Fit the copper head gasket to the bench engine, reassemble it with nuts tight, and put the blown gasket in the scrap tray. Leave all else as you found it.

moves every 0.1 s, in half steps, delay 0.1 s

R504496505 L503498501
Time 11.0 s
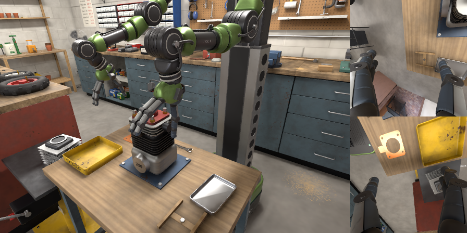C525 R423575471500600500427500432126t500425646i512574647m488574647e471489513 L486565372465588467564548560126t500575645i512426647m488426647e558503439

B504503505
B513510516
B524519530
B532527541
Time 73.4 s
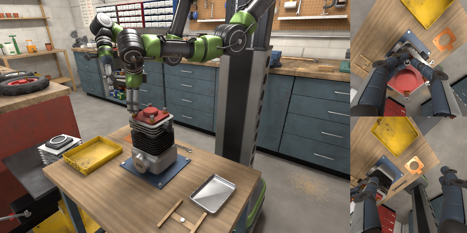C525 R431554458500600500472500596126t500425646i512574647m488574647e494535514 L461567419488599498488501599005t500513646i512493647m488488647e548513437

L498498501507352491500t500485493i500506496m500512495
L500496500508352494500t500485493i500508496m500513495
L499496498509352496500
L501496497510352498500
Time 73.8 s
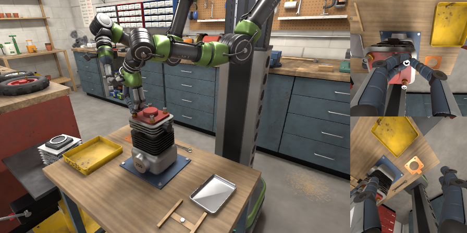C525 R431554458500600500472500596126t500425646i512574647m488574647e494535514 L461567419498600496419501558000t500509645i512493646m488490647e556521442

L503494497509360501500
L504494498505398502500t500487494
hold
hold
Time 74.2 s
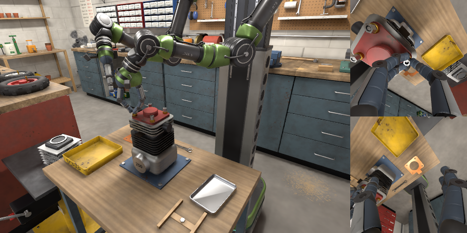C525 R431554458500600500472500596126t500425646i512574647m488574647e494535514 L460567418500600500400500491000t500509645i512494646m488491647e559525447

hold
hold
L504496500500500500500
L504496500500502500500t500494498i500504499m500505498
L504498500500504500500t500501500i500501500m500501500
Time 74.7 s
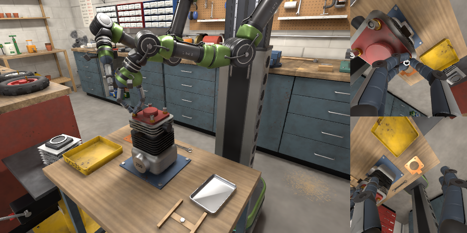C525 R431554458500600500472500596126t500425646i512574647m488574647e494535514 L460567418499600500401499486000t500509645i512493646m488491647e560525447

L503498503499514498500t500501500i500499500m500499500
L503498503497524499500t500502500i500497500m500497500
L503498503496552500500t500503500i500496500m500496500
L502500506494586500500t500507500i500491500m500493500
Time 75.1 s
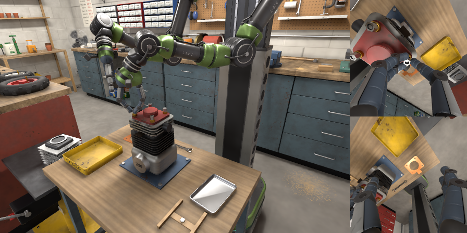C525 R431554458500600500472500596126t500425646i512574647m488574647e494535514 L461567418500600499400500494005t500512645i512491646m488488647e560525447

L502500506492616501500i500490500
L504498505491632504500t500504500
L506496504492638508500i500497500
L508498503493640509500
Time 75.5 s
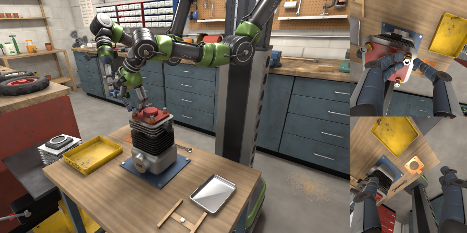C525 R431554458500600500472500596126t500425646i512574647m488574647e494535514 L461567419498600495415501553019t500518645i512482646m488482647e558523444

L507496501496640510500i500501500
L507498501498640510500
L507496501499616509500
L505496502500574506500
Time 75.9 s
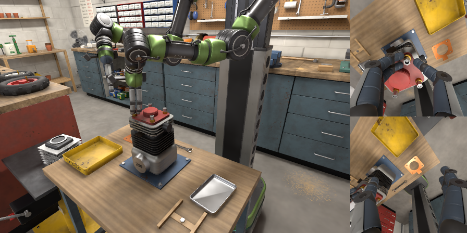C525 R431554458500600500472500596126t500425646i512574647m488574647e494535514 L461567419489599497478501598019t500518645i512482646m488482647e552517439

hold
hold
L504498500500502500500
hold
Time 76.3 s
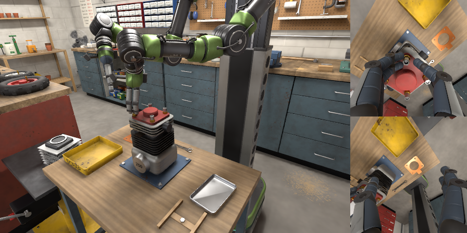C525 R431554458500600500472500596126t500425646i512574647m488574647e494535514 L462567420487599500501500600019t500518645i512482646m488482647e549513437

L504500500500508500500t500496500i500503500m500505499
L506500498499542503500i500504500m500506499
L505498496500576506500t500496500i500504500
L505496496502572506500t500495500i500504500m500505500
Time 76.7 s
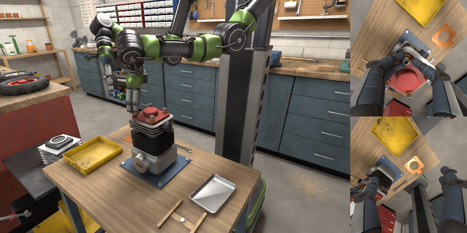C525 R431554458500600500472500596126t500425646i512574647m488574647e494535514 L462568419486599501512500599012t500515645i512485646m488486646e548512436

Li500504500m500504500
Lt500495500i500504500m500504500
L503498503499492498500t500501500i500504500m500499500
L502498504498450496500t500501500i500505500m500499500
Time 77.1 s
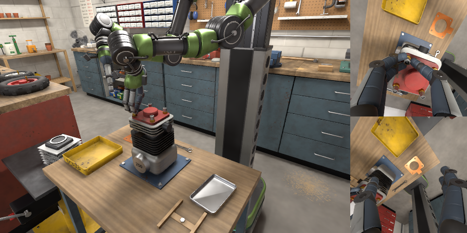C525 R431554458500600500472500596126t500425646i512574647m488574647e494535514 L462567419486599506537500593005t500511646i512489647m488489647e543506434

L500498504497406493500i500505500
L500498504499372492500i500506500
L500496504502358490500t500496499i500502499m500503499
L500498504505354491500t500491496i500504497m500508497
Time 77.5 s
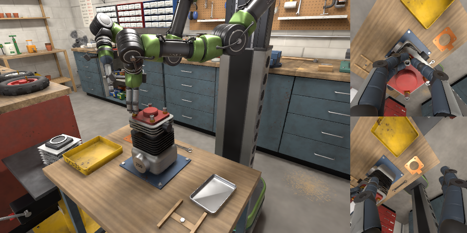C525 R431554458500600500472500596126t500425646i512574647m488574647e494535514 L461567419489599497488501599005t500513646i512493647m488487647e548513437

L499498503508352492500t500487494i500508495m500512495
L498496501508352494500t500487494
L499496498509352496500
L501494497510352498500m500508497
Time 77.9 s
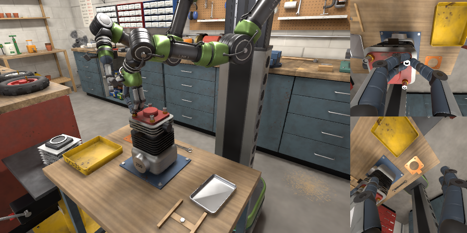C525 R431554458500600500472500596126t500425646i512574647m488574647e494535514 L461567419498600495419501559000t500509644i512494645m488491646e556521442

L503494497509358501500i500508497
L504494498505398502500
L503494501503442503500
L503496501
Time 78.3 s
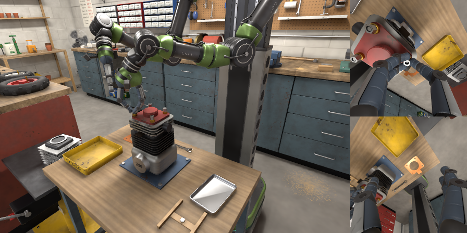C525 R431554458500600500472500596126t500425646i512574647m488574647e494535514 L461567418500600500400500492000t500510644i512495646m488491646e559525447

hold
hold
hold
L503496503498502501500t500494497i500504498m500504498
L503498503498508501500t500501500i500501500m500501500
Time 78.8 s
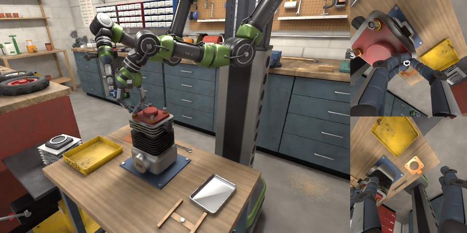C525 R431554458500600500472500596126t500425646i512574647m488574647e494535514 L461567418500600500401500486000t500509644i512495646m488491646e560525447

L503498503497518499500t500502500i500499500m500499500
L503498503497536499500t500503500i500497500m500497500
L504498505496568500500t500503500i500496500m500496500
L502498506494602500500t500506500i500491500m500493500
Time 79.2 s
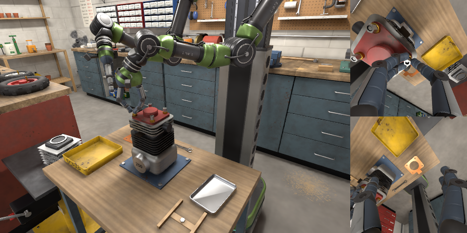C525 R431554458500600500472500596126t500425646i512574647m488574647e494535514 L461567418500600499400500498005t500513645i512492646m488489646e560525447

L503498507491626504500i500490500m500494500
L504498505492636506500i500490500m500496500
L506498504492640508500i500496500
L507498501495640509500t500501501i500500501
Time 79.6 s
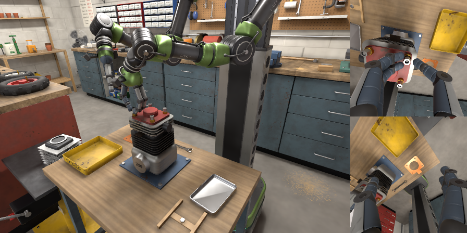C525 R431554458500600500472500596126t500425646i512574647m488574647e494535514 L461568419497600495421501561019t500518645i512481646m488483646e557522443

L507496501498640510500
L507496501500632511500i500501500
L507496501501596508500
hold
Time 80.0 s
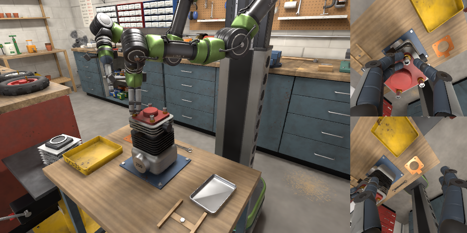C525 R431554458500600500472500596126t500425646i512574647m488574647e494535514 L461567419489599498486500599019t500519646i512482647m488482646e551516438

L504496500501520502500
hold
hold
hold
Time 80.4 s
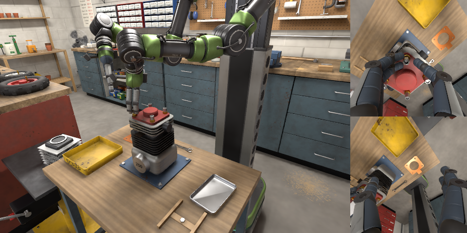C525 R431554458500600500472500596126t500425646i512574647m488574647e494535514 L462567419487599500501500600019t500519646i512482646m488482646e548513436

L504498498499542503500t500495500i500505500m500504500
L505498496500576504500
L505496496500576506500t500494500m500504500
Lt500494500i500505500m500504500
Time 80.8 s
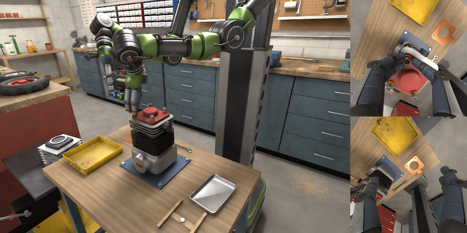C525 R431554458500600500472500596126t500425646i512574647m488574647e494535514 L462567419486599503525500597012t500515646i512486646m488485646e546510435

L505496502501518502500t500494500i500505500m500504500
Lt500497500i500505500m500504500
Lt500500499i500505500m500504500
L504498500500496500500i500506500m500499500
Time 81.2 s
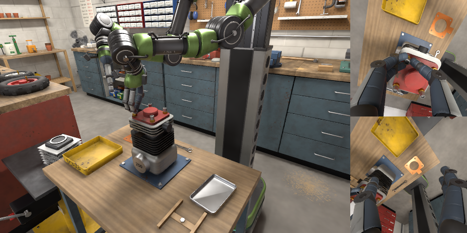C525 R431554458500600500472500596126t500425646i512574647m488574647e494535514 L462567419485599506538500593004t500511646i512490647m488488647e543506434

L503498501499470498500t500496499i500502499m500502499
L502498504498442496500t500492498i500503498m500504499
L502498506500420494500t500492497i500503497m500505498
L500496504500410494500i500504498m500505498
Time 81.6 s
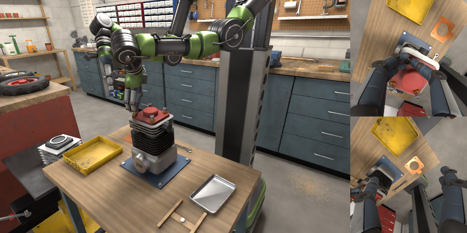C525 R431554458500600500472500596126t500425646i512574647m488574647e494535514 L462567419486599502520501598002t500510646i512491647m488489647e545509435

L499496503501408493500t500493497i500505498m500506498
L498496501502406495500i500506498m500506498
L500496500502408495500t500493497i500506497
L500496500502408495500
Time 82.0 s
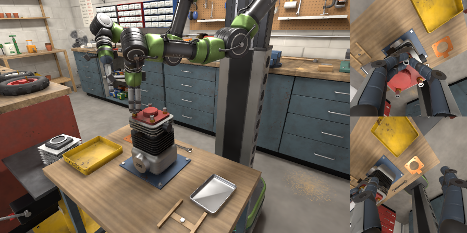C525 R431554458500600500472500596126t500425646i512574647m488574647e494535514 L461567419491600497469500595001t500509645i512491647m488489647e551516438

L500496500503408497500
L500498500505406496500t500492497i500506498m500506497
L499498498506406498500
L501496497506406498500
